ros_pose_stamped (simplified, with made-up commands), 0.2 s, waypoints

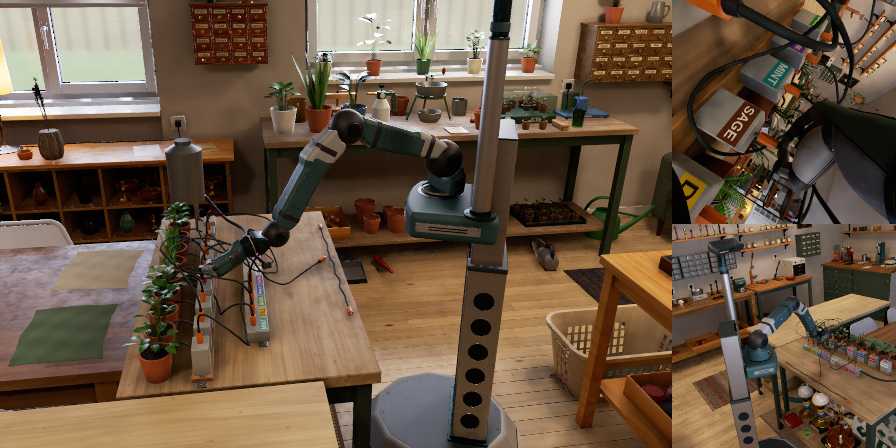R 687 408 129, 94 -6 -34, 5 100 -4, 0, tips 15 37 106, 19 51 108, 6 45 63. Base. Camera -10 1789 909, 20 -90 -39, -98 -22 1
pose: {position: {x: 0.6867, y: 0.4079, z: 0.1291}, orientation: {x: 0.010, y: 0.817, z: -0.029, w: 0.576}}
gripper: {position: 0.0000}
thumb: {thumb_x: 0.0153, thumb_y: 0.0365, thumb_z: 0.1059}
index: {index_x: 0.0192, index_y: 0.0510, index_z: 0.1081}
middle: {middle_x: 0.0064, middle_y: 0.0453, middle_z: 0.0629}
base: {forward: 0.0000, left: 0.0000, turn_left: 0.000}

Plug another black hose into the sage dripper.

pose: {position: {x: 0.6849, y: 0.4065, z: 0.1199}, orientation: {x: 0.009, y: 0.818, z: -0.029, w: 0.575}}
thumb: {thumb_x: 0.0194, thumb_y: 0.0518, thumb_z: 0.0975}
index: {index_x: 0.0224, index_y: 0.0366, index_z: 0.0978}
middle: {middle_x: 0.0064, middle_y: 0.0453, middle_z: 0.0631}
base: {forward: 0.0002, left: 0.0000, turn_left: 0.000}
